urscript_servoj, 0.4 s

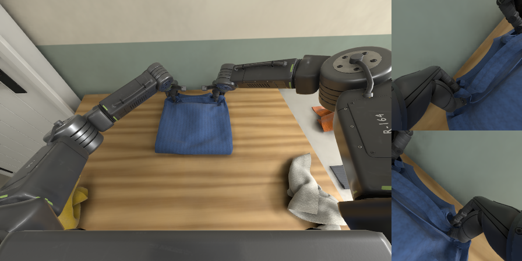R joints 97 21 -122 77 64 -44 72, 652 -90 158, 0 0 -100, 100 6 0, 4, tips 12 21 105, 19 38 104, 4 39 106, -11 39 102, -23 40 92. L joints 62 23 -63 76 37 -68 41, 655 95 157, 0 0 -100, -99 12 0, 4, tips 13 -21 104, 17 -38 104, 3 -39 105, -11 -39 102, -23 -40 92. Torso joints 659. Base. Head 0 54. Camera 125 0 638, 58 0 -82, 0 -100 0
servoj([1.6911, 0.3625, -2.1221, 1.3421, 1.1171, -0.7666, 1.2652]) # right
rq_move(242) # right
set_thumb([0.012, 0.021, 0.105]) # right
set_index([0.019, 0.038, 0.104]) # right
set_middle([0.004, 0.039, 0.106]) # right
set_ring([-0.011, 0.039, 0.102]) # right
set_little([-0.023, 0.040, 0.092]) # right
servoj([1.0776, 0.4044, -1.0964, 1.3304, 0.6540, -1.1867, 0.7166]) # left
rq_move(241) # left
set_thumb([0.013, -0.021, 0.104]) # left
set_index([0.017, -0.038, 0.104]) # left
set_middle([0.003, -0.039, 0.105]) # left
set_ring([-0.011, -0.039, 0.102]) # left
set_little([-0.023, -0.040, 0.092]) # left
set_torso([0.659])
set_base([0.000, 0.000, 0.0000])
set_head([-0.0012, 0.9511])

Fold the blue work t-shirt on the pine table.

servoj([1.6852, 0.3680, -2.1269, 1.3570, 1.0944, -0.7653, 1.2864]) # right
rq_move(255) # right
set_thumb([0.013, 0.035, 0.102]) # right
set_index([0.017, 0.033, 0.102]) # right
set_middle([0.004, 0.034, 0.104]) # right
servoj([1.0680, 0.4111, -1.0983, 1.3407, 0.6490, -1.1847, 0.7233]) # left
rq_move(255) # left
set_thumb([0.014, -0.033, 0.102]) # left
set_index([0.017, -0.033, 0.102]) # left
set_middle([0.003, -0.035, 0.104]) # left
set_head([0.0007, 0.9511])
